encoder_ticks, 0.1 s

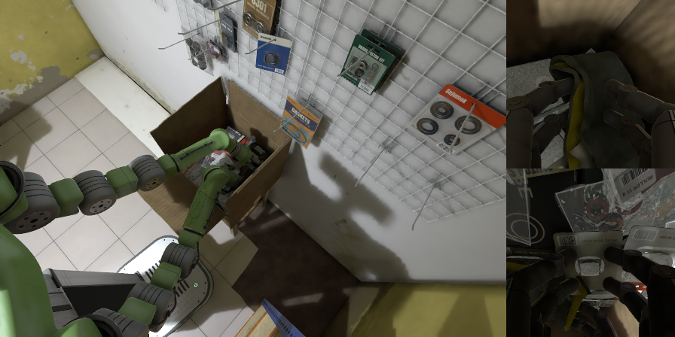R joints -30 22 14 58 151 79 90, 621 86 743, 44 13 -89, -17 98 6, 27, tips 18 -21 147, 18 22 147, -18 21 147, -18 -21 147. L joints -2 39 11 29 52 -61 79, 744 54 758, 46 -48 -75, -33 -87 35, 28, tips 18 22 146, 18 -22 147, -18 -22 147, -18 22 146. Torso joints 671. Camera 369 -281 1913, 27 26 -93, 75 -66 3
1704,2296,2207,2704,3763,2950,3069,27,18,-21,147,18,22,147,-18,21,147,-18,-21,147,2020,2488,2173,2378,2638,1356,2948,28,18,22,146,18,-22,147,-18,-22,147,-18,22,146,671

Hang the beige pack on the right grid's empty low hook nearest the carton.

1703,2297,2203,2701,3763,2945,3072,28,18,-21,147,18,24,148,-18,21,147,-18,-21,147,2023,2502,2159,2368,2642,1363,2938,19,18,17,146,18,-17,147,-18,-18,147,-18,17,146,670
